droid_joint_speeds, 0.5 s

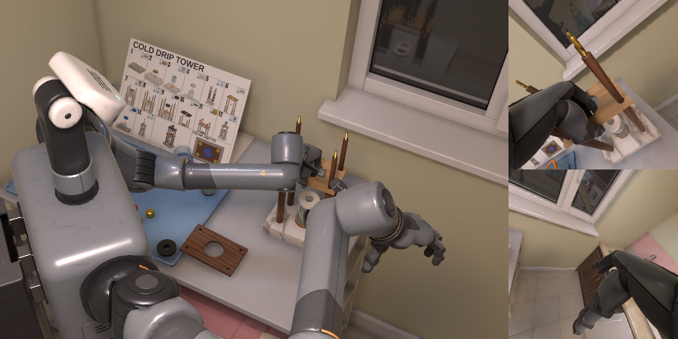R joints 79 94 -65 133 75 -69 64, 542 -224 1338, 0 0 -100, 100 0 0, 96, tips 17 -13 122, 29 106 123, 6 107 125, -18 107 121. L joints 22 22 -26 86 -6 -81 69, 637 255 1025, 3 0 -100, -78 -63 -3, 19, tips 17 -28 124, 25 -63 125, 6 -64 125, -14 -43 56. Torso joints 867. Base. Camera -14 -780 2315, 30 62 -72, 91 -40 3

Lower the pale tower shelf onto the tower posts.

[0.00, 0.00, 0.00, 0.00, 0.00, 0.00, 0.00, 0.00, 0.000, 0.000, 0.000, 0.000, 0.000, 0.000, 0.000, 0.000, 0.000, 0.000, 0.000, 0.000, 0.00, -0.01, -0.01, -0.02, -0.01, 0.02, 0.01, 0.95, 0.000, 0.000, 0.000, 0.000, 0.000, 0.000, 0.000, 0.000, 0.000, 0.000, 0.000, 0.000, 0.000, 0.000, 0.000, 0.000]
